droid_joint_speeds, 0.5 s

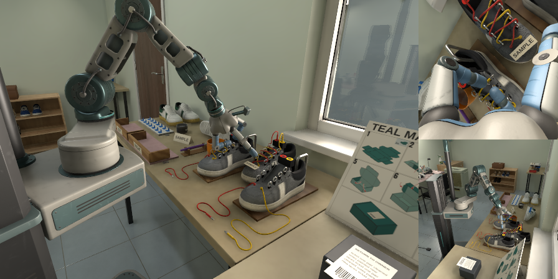R joints -52 103 28 117 -16 8 160, 525 -170 117, 48 -17 -86, -78 36 -51, 14, tips 0 -16 128, 124 0 138, 0 16 128, -124 0 138. Torso joints 586. Base. Camera -229 -583 456, 77 54 -35, 58 -82 0

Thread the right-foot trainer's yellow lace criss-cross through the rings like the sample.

[0.07, -0.13, 0.14, -0.11, 0.08, 0.04, 0.01, 0.91, 0.000, 0.000, 0.000, 0.000, 0.000, 0.000, 0.000, 0.000, 0.000, 0.000, 0.000, 0.000, 0.000, 0.000, 0.000, 0.000]
